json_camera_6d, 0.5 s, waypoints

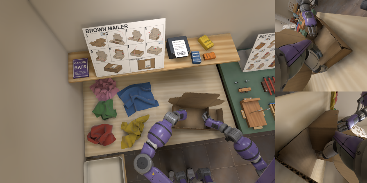R 497 175 1191, 3 -54 84, -100 -2 1, 0, tips 14 40 124, 20 53 126, 4 53 125, -12 52 122. L 275 158 1157, -10 -10 99, -99 -3 -11, 39, tips 17 -17 125, 20 -70 123, 4 -71 125, -13 -68 122. Base. Camera 1216, -1 -32 -95
{"right": {"position": [0.497, 0.175, 1.191], "rotation": [-0.012, 0.842, 0.539, -1.000, -0.024, 0.015], "gripper": 0.000, "thumb": [0.014, 0.040, 0.124], "index": [0.020, 0.053, 0.126], "middle": [0.004, 0.053, 0.125], "ring": [-0.012, 0.052, 0.122]}, "left": {"position": [0.275, 0.158, 1.157], "rotation": [-0.038, 0.995, 0.093, -0.994, -0.028, -0.108], "gripper": 0.039, "thumb": [0.017, -0.017, 0.125], "index": [0.020, -0.070, 0.123], "middle": [0.004, -0.071, 0.125], "ring": [-0.013, -0.068, 0.122]}, "base": [0.000, 0.000, 0.000]}

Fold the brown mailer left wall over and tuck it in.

{"right": {"position": [0.496, 0.172, 1.194], "rotation": [-0.012, 0.842, 0.539, -1.000, -0.024, 0.015], "gripper": 0.000, "thumb": [0.019, 0.053, 0.119], "index": [0.020, 0.045, 0.123], "middle": [0.004, 0.052, 0.124], "ring": [-0.012, 0.049, 0.121]}, "left": {"position": [0.275, 0.156, 1.161], "rotation": [-0.049, 0.994, 0.097, -0.992, -0.037, -0.119], "gripper": 0.022, "thumb": [0.016, -0.034, 0.122], "index": [0.021, -0.067, 0.124], "middle": [0.004, -0.070, 0.125], "ring": [-0.013, -0.068, 0.122]}, "base": [0.000, 0.000, 0.000]}
